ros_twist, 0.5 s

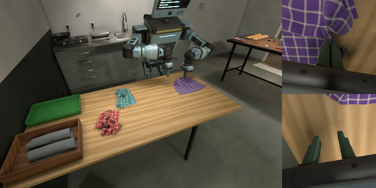R 435 -147 105, 1 5 -100, 100 0 1, 35. L 453 45 44, 0 -5 -100, -100 0 0, 2. Base. Camera 1365 -726 681, -76 27 -59, 36 93 -4

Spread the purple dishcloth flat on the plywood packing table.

right_twist: {linear: {x: 0.000, y: 0.000, z: 0.000}, angular: {x: 0.00, y: 0.00, z: 0.00}}
right_gripper: {position: 0.035}
left_twist: {linear: {x: -0.043, y: 0.017, z: -0.024}, angular: {x: 0.00, y: 0.00, z: 0.00}}
left_gripper: {position: 0.001}
cmd_vel: {linear: {x: 0.000, y: 0.000}, angular: {z: 0.000}}
